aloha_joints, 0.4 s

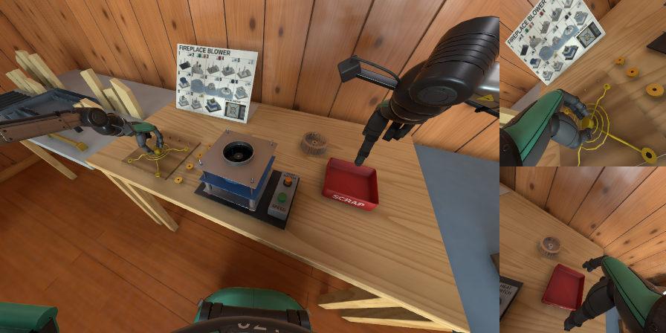R joints 84 64 -62 131 -123 107 -94, 449 -238 221, 0 0 -100, 86 -51 0, 96, tips 15 -12 123, 23 106 124, 6 106 125, -10 40 66, -21 39 60. L joints 104 68 -115 81 102 -33 -12, 590 405 50, 2 1 -100, -95 31 -1, 23, tips 15 -27 124, 23 -65 126, 7 -65 126, -10 -43 56, -22 -41 51. Torso joints 233. Base. Head 4 41. Camera 143 6 481, 65 5 -75, 7 -100 -1
[1.808, 1.192, -2.015, 1.414, 1.788, -0.577, -0.206, 0.24, 0.015, -0.027, 0.124, 0.023, -0.065, 0.126, 0.007, -0.065, 0.126, -0.010, -0.043, 0.056, -0.022, -0.041, 0.051, 1.458, 1.123, -1.081, 2.292, -2.150, 1.862, -1.639, 1.00, 0.015, -0.012, 0.123, 0.023, 0.106, 0.124, 0.006, 0.106, 0.125, -0.010, 0.040, 0.066, -0.021, 0.039, 0.060, 0.233, 0.000, 0.000, 0.000, 0.070, 0.717]

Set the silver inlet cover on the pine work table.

[1.900, 1.228, -2.002, 1.464, 1.739, -0.672, -0.138, 0.31, 0.015, -0.024, 0.124, 0.023, -0.069, 0.126, 0.007, -0.069, 0.126, -0.011, -0.042, 0.063, -0.022, -0.040, 0.057, 1.693, 0.815, -1.342, 2.192, -2.105, 1.888, -1.463, 1.00, 0.015, -0.012, 0.123, 0.023, 0.106, 0.124, 0.006, 0.106, 0.125, -0.010, 0.040, 0.066, -0.021, 0.040, 0.060, 0.234, 0.000, 0.000, 0.000, 0.070, 0.716]
